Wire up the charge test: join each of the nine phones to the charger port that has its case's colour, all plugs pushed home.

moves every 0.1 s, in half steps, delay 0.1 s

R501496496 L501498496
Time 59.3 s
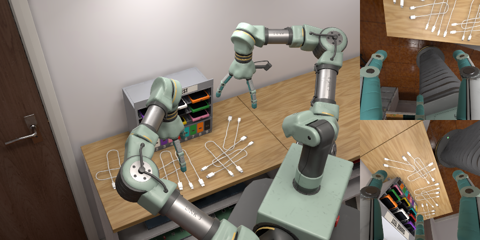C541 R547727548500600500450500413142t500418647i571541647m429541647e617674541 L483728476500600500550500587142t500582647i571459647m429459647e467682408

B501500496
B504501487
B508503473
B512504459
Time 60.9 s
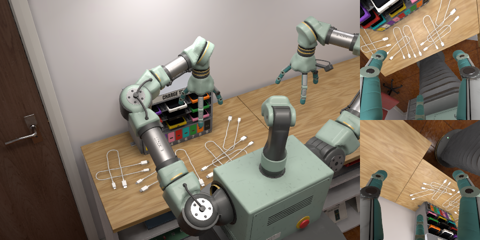C541 R604727555500600500411500455142t500418647i571541647m429541647e658674511 L510728530500600499589500545142t500582647i571459647m429459647e460682480

B504501486
hold
hold
hold
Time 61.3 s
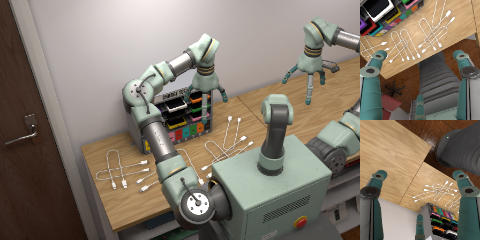C541 R608727553500600500409500459142t500418647i571541647m429541647e661674507 L514728532500600500591500542142t500582647i571459647m429459647e461682486

hold
hold
hold
hold
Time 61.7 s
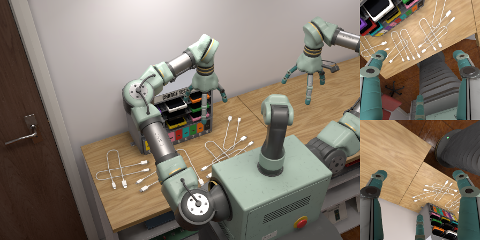C541 R608727554500600500409500459142t500418647i571541647m429541647e661674507 L513728532500600500591500542142t500582647i571459647m429459647e461682486

hold
hold
L499500494
L503504492497498495500
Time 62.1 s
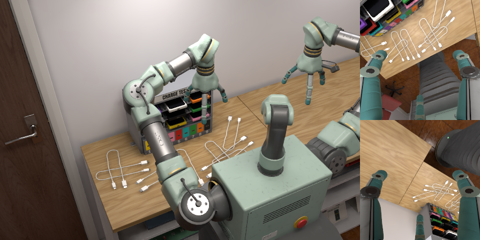C541 R608727554500600500409500459142t500418647i571541647m429541647e661674507 L514728532500600500591500542142t500582647i571459647m429459647e461682486

L508510487493496493500
L513514482490494488500e497516508
L518520474486492486500e495520507
L525524467480490481500e491526507
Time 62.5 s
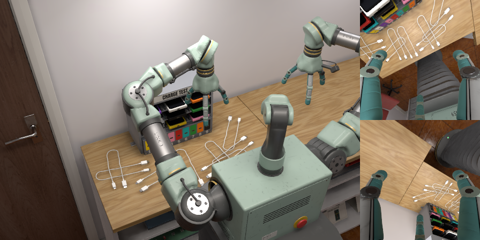C541 R608727554500600500409500459142t500418647i571541647m429541647e661674507 L515730530505600495590498544142t500582647i571459647m429459647e460685487

L530528460475488478500e490536511
L535530452469486473500e488542512
L540530447466484471500e484550512
L545528442460480468500e482556512
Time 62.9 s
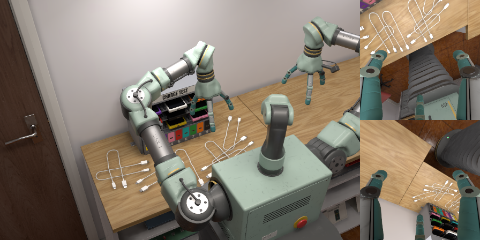C541 R608727554500600500409500459142t500418647i571541647m429541647e661674507 L520735524516597483586494550142t500582647i571459647m429459647e459689488

L548524434454478467500e480560509
L551518428446476466500e482562510
L553510425440474465500e482570510
L553500423434472464500e481574507
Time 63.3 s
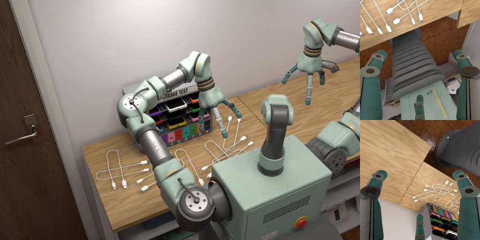C541 R608727554500600500409500459142t500418647i571541647m429541647e661674507 L529738514536586463579494562142t500582647i571459647m429459647e456697489

L551488425426470465500e477582503
L549476428420470466500e480584501
L544464432412470467500e478590497
L537452441405472470500
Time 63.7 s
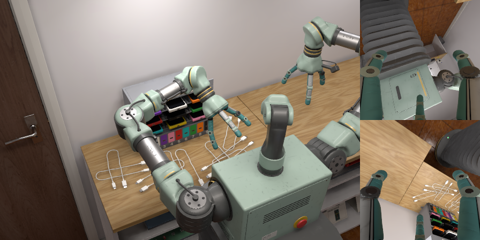C541 R608727554500600500409500459142t500418647i571541647m429541647e661674507 L538736502557558442567507574142t500582647i571459647m429459647e452709490

L529440450399474471500
L518432462393480473500e482602485
L506428473391486472500e482596481
L490426482391496470500e485592478
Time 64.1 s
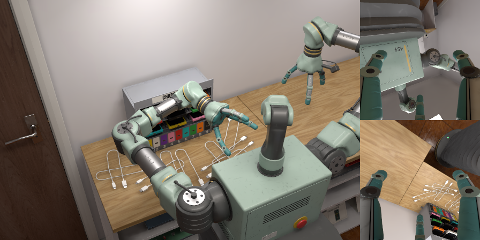C541 R608727554500600500409500459142t500418647i571541647m429541647e661675507 L543726494572512431561538570142t500582647i571459647m429459647e448724488

L475428490391506468500e487588476
L458428494394516463500e492586475
L443428500395528457500e495580475
L426430508394538452500e497576475
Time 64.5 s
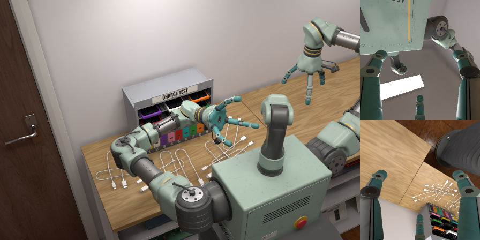C541 R608727554500600500409500459142t500418647i571541647m429541647e661674507 L539713493567460438571559538142t500582647i571459647m429459647e446738485

L414438520392548450500e501572476
L404450537390556448500e502570474
L399470556393562446500e504568472
L399494572395564443500e506570471
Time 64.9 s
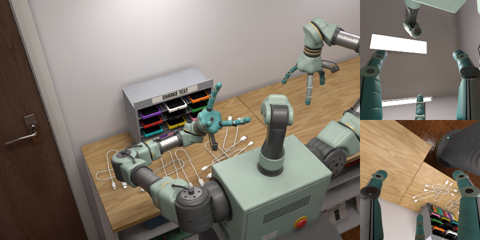C541 R608727554500600500409500459142t500418647i571541647m429541647e661675507 L525703497537415462588545485142t500582647i571459647m429459647e445749480

L403520587397562441500e506566471
L410548594400558437500e507564469
L422574596404554438500
L432598591408550436500
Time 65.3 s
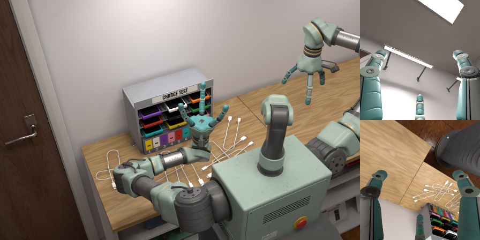C541 R608727554500600500409500459142t500418647i571541647m429541647e661675507 L509705512501400509582496443142t500582647i571459647m429459647e446759476

L446618583412546437500
L458634571416540437500
L469644558420534440500
L482650544425530445500
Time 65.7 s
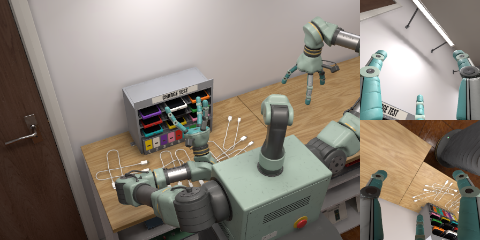C541 R608727554500600500409500459142t500418647i571541647m429541647e661674507 L499727529476424561552437443142t500582647i571459647m429459647e447770469

L490650529429526447500
L498646514434522452500
L504638501440518455500
L507626491445514462500
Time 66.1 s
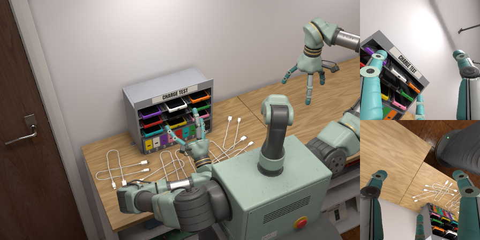C541 R608727554500600500409500459142t500418647i571541647m429541647e661674507 L498749533470455584528411463142t500582647i571459647m429459647e448774466

L510614485450510467500
L511598481456508471500
L511584479463506475500
L511566479471506480500
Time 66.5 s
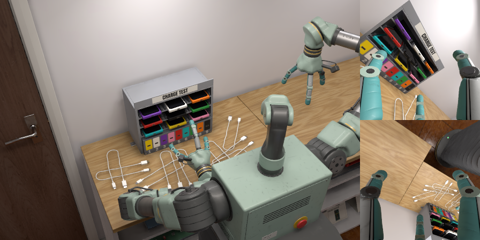C541 R608727554500600500409500459142t500418647i571541647m429541647e661674507 L499768532470485594509401487142t500582647i571459647m429459647e449779462

L509550481478504485500e501504496
L506534485483502490500
hold
hold
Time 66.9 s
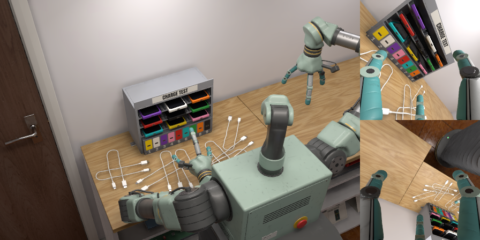C541 R608727554500600500409500459142t500418647i571541647m429541647e661674507 L501777530471500596500400500142t500582647i571459647m429459647e449780460

hold
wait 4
L499496494
L499494494
hold
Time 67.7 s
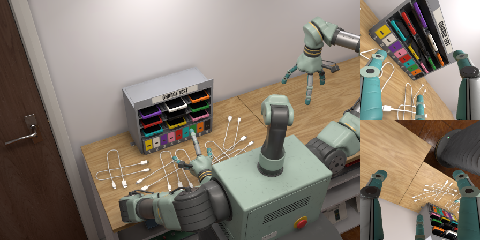C541 R608727554500600500409500459142t500418647i571541647m429541647e661674507 L501778529471501596500400501142t500582647i571459647m429459647e449781460

L499496496
hold
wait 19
Rt500508500i493496500m507496500 L508486501506506503500t500492500i493504500m507504500
Rt500512500i490494500m510494500 L517470507511512506500t500488500i489506500m511506500
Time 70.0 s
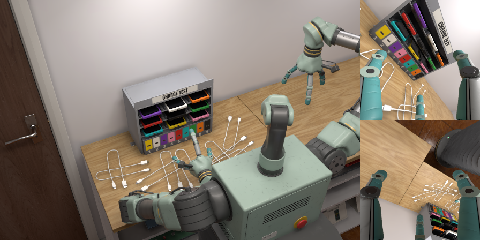C541 R608727554500600500409500459142t500418647i571541647m429541647e661674507 L501777529471501596500400501142t500582647i571459647m429459647e449781460

Rt500511500i490494500m510494500 L536444515522522513500t500489500i490506500m510506500
Rt500509499i491495499m509495499 L553418524531530521500t500491500i491505500m509505500
Rt500506500i491495500m509495500 L568398530539538526500t500494500i490506500m510506500e484420566
Rt500505500i491495500m509495500 L578388533542544528500t500495500i490506500m510506500e483400574
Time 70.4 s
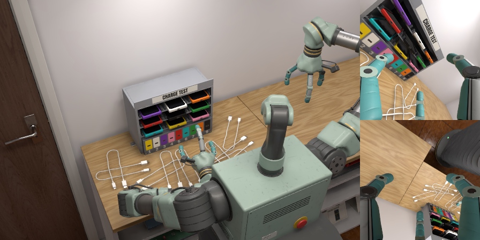C541 R608727554500600500409500459115t500433647i556532647m444533647e661674507 L509766533486485598508401486116t500567647i557467647m443467647e448774466

Rt500505500i490494500m510494500 L583390528544548531500t500495500i491505500m509505500e483386574
Rt500507500i490494500m510494500 L588398521542552532500t500493500i490506500m510506500
Rt500508500i490494500m510494500 L594408507538554534500t500492500i490506500m510506500
Rt500508500i490494500m510494500 L597418498533554535500t500492500i490506500m510506500
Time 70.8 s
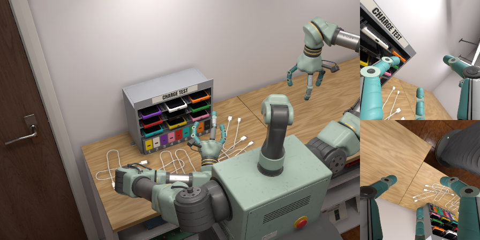C541 R608727554500600500409500459096t500440647i546527647m454527647e661674507 L521751537512465593516409463096t500561647i546473647m454473647e446761475

Rt500508500i490494500m510494500 L598428492529554535500t500492499i490506495m510506495
Rt500508500i490494500m510494500 L592436491527552534500t500492500i490506491m510506491
Rt500509500i489494500m511494500 L576448491522542527500t500491500i489506487m511506487e512398540
Rt500511500i489494500m511494500 L556462492517532521500t500489496i496502494m504502494e512418530
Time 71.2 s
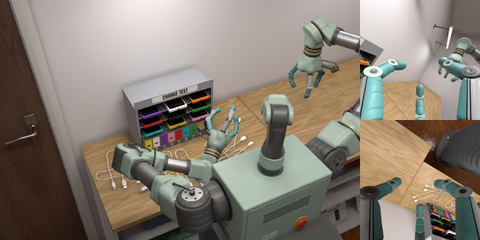C541 R608727554500600500409500459072t500449647i535520647m465520647e661674507 L538740536544456578519420443069t500551647i533481641m467481641e446743483

Rt500512500i495497500m505497500 L531478492t500488492i496502494m504502494
Rt500512500i496498500m504498500 L515488494t500488489
Rt500512500 Lt500490491i499501499m501501499
Rt500509497i486492495m514492495 Lt500489497i490506495m510506495
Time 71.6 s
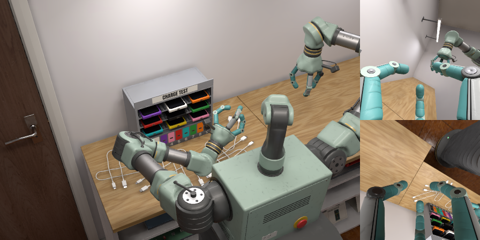C541 R608727554500600500409500459051t500464647i527516647m473516647e661674507 L543736535555455570518424437051t500536638i528484633m472484633e448734487

Rt500503500i499499500m501499500 Lt500503503i500500499m500500499
Rt500501500 Lt500502500
Lt500502496
hold
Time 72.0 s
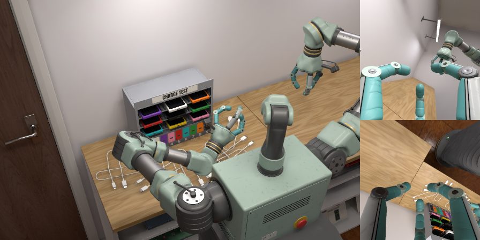C541 R608727554500600500409500459043t500469646i525514647m475514647e661674507 L544736535555455570518424437048t500533636i527485632m473485632e448733487

R499496496m499501500
R499494494
hold
hold
hold
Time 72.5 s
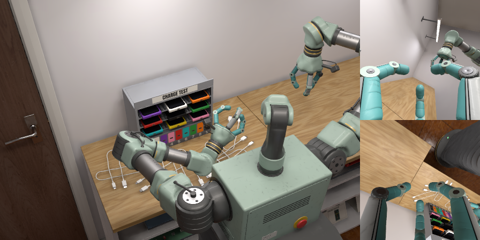C541 R608727553500600500409500459044t500470646i526515647m474515647e661674507 L544736535555455570518424437048t500532633i528484632m472484632e448733487

R499498496
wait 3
L501496496500502502500
L505496495501504504500
L511496492501506506500e498494500
L518498490503508508500e500498500
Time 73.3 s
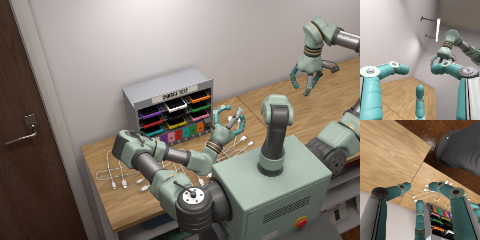C541 R608727553500600500409500459044t500470646i526515647m474515647e661674507 L544736535557455569518425437048t500532633i528484632m472484632e448733487

L524498487503510510500
L529500484504514513500e500498500
L535502481504516517500e498496500
L537506479505518521500e498494500
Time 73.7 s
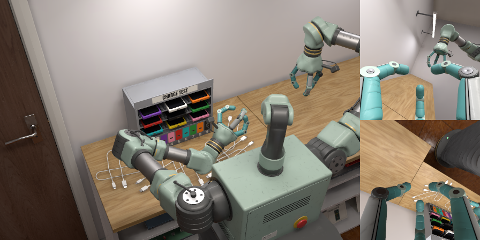C541 R608727553500600500409500459044t500470646i526515647m474515647e661674507 L548736533563458565519427434048t500532633i528484632m472484632e448732487

L542508476505522523500e496492499
L544512472504524527500e500484502
L547516468504526529500e498484502
L547522466503528533500e500482502
